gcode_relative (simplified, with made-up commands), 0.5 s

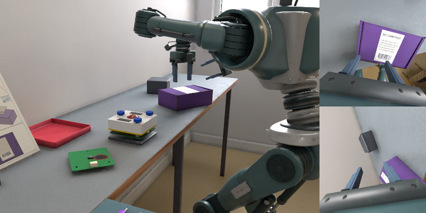R 509 -189 138, 74 53 -42, -41 -14 -90, 60. L 450 34 135, -2 -1 -100, -8 -100 1, 70. Base. Camera -477 963 372, 73 -63 -27, -65 -76 2

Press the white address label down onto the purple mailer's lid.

T2 G91 G1 X19.5 Y89.2 Z32.6
